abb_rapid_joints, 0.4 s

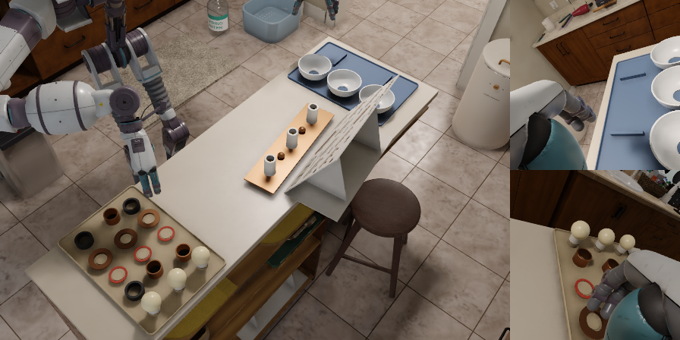R joints 95 61 -81 125 43 -88 88, 653 -258 111, 0 0 -100, 92 -40 0, 54, tips 21 21 153, 34 95 155, 9 95 154. L joints 116 120 -93 137 56 -76 67, 382 612 194, 1 0 -100, -70 -71 0, 119, tips 22 14 152, 34 -130 153, 9 -130 155. Torso joints 490. Camera 1557 -551 1267, -50 38 -78, 60 80 0
T_ROB_R: MoveAbsJ [94.5,60.7,-81.2,124.9,42.8,-88.1,88.0], vmax, fine, tool0;
T_ROB_R: g_MoveTo 54.2;
T_ROB_R: Set_thumb [21.1,20.8,153.3];
T_ROB_R: Set_index [34.0,95.3,155.0];
T_ROB_R: Set_middle [9.3,95.5,154.4];
T_ROB_L: MoveAbsJ [116.4,119.5,-93.1,137.1,55.8,-75.8,66.6], vmax, fine, tool0;
T_ROB_L: g_MoveTo 119.0;
T_ROB_L: Set_thumb [21.9,13.5,151.6];
T_ROB_L: Set_index [33.9,-130.1,153.4];
T_ROB_L: Set_middle [8.7,-129.8,154.8];
Set_torso [489.6];

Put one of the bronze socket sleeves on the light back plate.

T_ROB_R: MoveAbsJ [93.6,72.0,-80.9,124.3,44.3,-78.7,80.8], vmax, fine, tool0;
T_ROB_R: g_MoveTo 54.5;
T_ROB_R: Set_thumb [21.3,21.4,153.3];
T_ROB_R: Set_index [34.0,94.6,155.0];
T_ROB_R: Set_middle [9.3,94.8,154.3];
T_ROB_L: MoveAbsJ [116.5,119.5,-92.9,137.1,55.9,-75.9,66.6], vmax, fine, tool0;
T_ROB_L: Set_thumb [21.8,13.6,151.5];
T_ROB_L: Set_index [33.1,-129.6,153.3];
T_ROB_L: Set_middle [8.7,-129.9,154.8];
